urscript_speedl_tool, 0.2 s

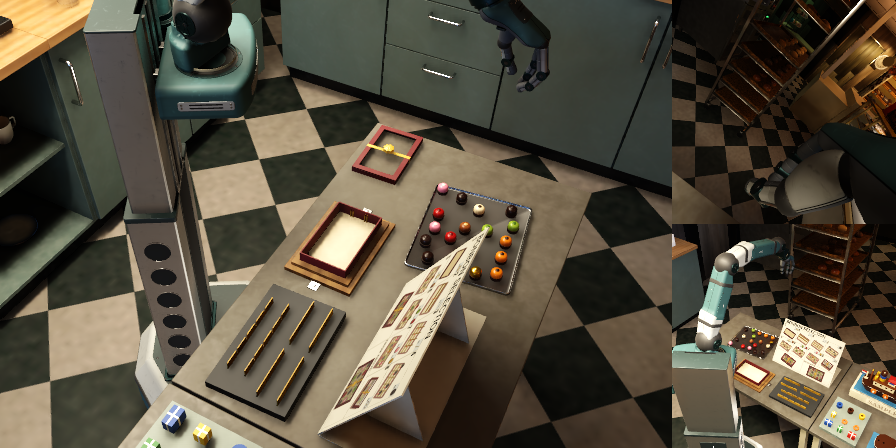R 297 627 949, 0 100 0, 86 0 -51, 11, tips 40 35 123, 23 59 127, 4 63 124. Base. Camera 1231, 1 71 70, 100 -2 0

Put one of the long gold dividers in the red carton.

speedl(in_tool([0.000, 0.000, 0.000, 0.00, 0.00, 0.00]), a=5)
rq_move(251)
set_thumb([0.000, 0.000, 0.000])
set_index([-0.004, -0.031, -0.012])
set_middle([0.004, -0.029, -0.009])
set_base([0.000, 0.000, 0.00])
